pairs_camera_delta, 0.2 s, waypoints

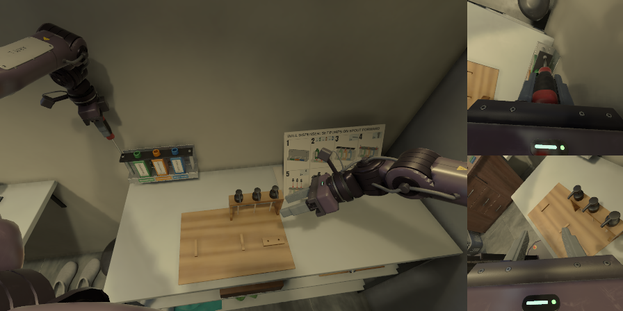R 144 131 562, -74 42 52, 40 -35 85, 56. L -429 -87 712, -1 62 78, -40 -72 57, 29. Base. Head 16 47. Camera 809, 0 -68 -73

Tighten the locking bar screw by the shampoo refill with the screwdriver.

R: position x=+0 y=+0 z=+0 | L: position x=+1 y=+1 z=-1 rotation rx=+0.4 ry=-17.5 rz=-22.3 grip=-29 | base forward=+0 left=+0 turn_left=+0.0
